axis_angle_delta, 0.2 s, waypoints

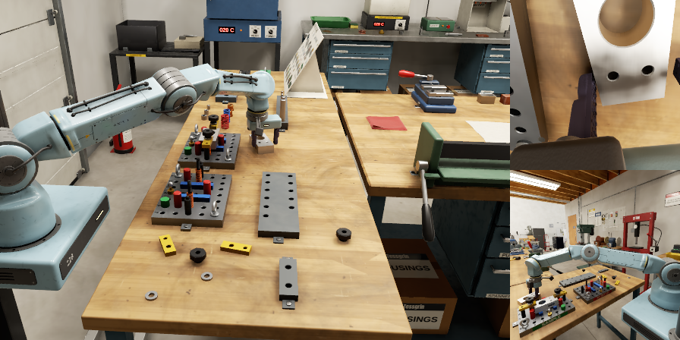R 564 527 21, -3 9 -100, 94 33 0, 62. Base. Camera 617 -812 600, -4 89 -45, 100 5 2

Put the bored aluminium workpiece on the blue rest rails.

position: 0.0 0.0 -1.0
base: 0.0 0.1 0.0
